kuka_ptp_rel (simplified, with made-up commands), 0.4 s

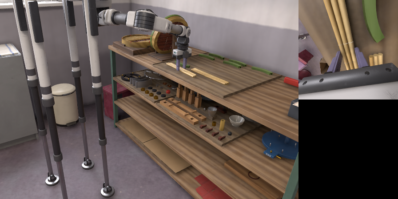R joints 86 94 -105 106 -90 74 -65, 637 -273 848, 0 1 -100, 100 -9 0, 38. Torso joints 672. Base. Camera -412 -1375 1365, 53 72 -44, 81 -58 2

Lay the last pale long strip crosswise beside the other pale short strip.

PTP_REL {A1 1.62, A2 3.70, A3 5.24, A4 2.76, A5 4.51, A6 3.78, A7 0.58}
GRIP(28.8)
SET_torso({t1 -1.2})
